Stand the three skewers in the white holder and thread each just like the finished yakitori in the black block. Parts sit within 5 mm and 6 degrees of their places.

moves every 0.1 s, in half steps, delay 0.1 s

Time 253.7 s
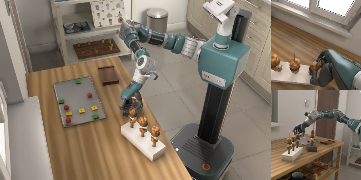C540 R503727489516593467410500457019t516523607i517570608m506545565r490542558l478541552e498683596

R498440506500498500500t500497500m500499505l500499504
R489448515502492501500m500500506r500499506e505486523
R478468528503486499500m500500505l500500503
R463502542505482497500t501500500m500500504r500499505
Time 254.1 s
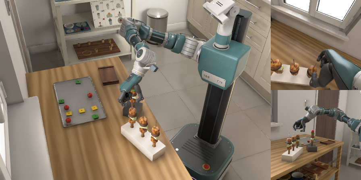C540 R502716490517593467411500455025t516519607i517575608m506544570r490541561l478540556e499680598

R449534551507482498500r500500502l500500502
R440554552510486501500r500500502
R436560546509494505500
R430562540510502508500l501499501e501526530
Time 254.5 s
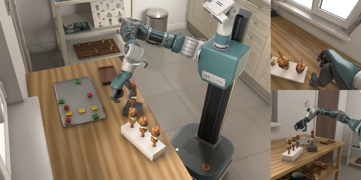C540 R490723501520594474417503444026t517519607i517575607m506544574r490540566l478540558e499688610

R427564537510508508500e501518517
R423562533509512509500
R424564532509512509500
R427564530509512509500
